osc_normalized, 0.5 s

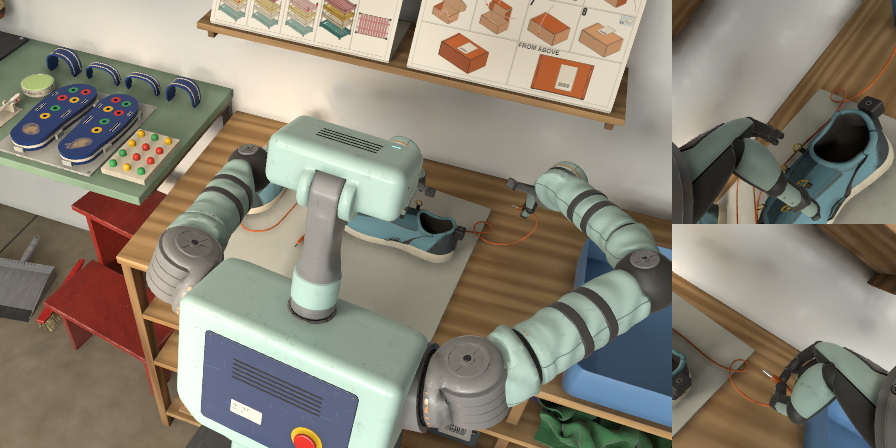R 674 -207 177, 0 24 -97, 100 -2 0, 0, tips 15 32 90, 16 46 92, 5 37 53. L 644 30 133, 0 0 -100, -100 3 0, 81, tips 13 10 103, 18 -89 104, 3 -90 105. Base. Camera -447 -247 1123, 66 28 -70, 43 -90 5

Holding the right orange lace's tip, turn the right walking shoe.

[0.000, 0.000, 0.000, 0.000, 0.000, 0.000, 1.00, 0.000, 0.000, 0.000, 0.000, 0.000, 0.000, 0.000, 0.000, 0.000, 0.001, 0.027, -0.230, 0.000, 0.000, 0.000, -1.00, 0.000, 0.000, 0.000, 0.000, 0.000, 0.000, 0.000, 0.000, 0.000, 0.000, 0.000, 0.000]
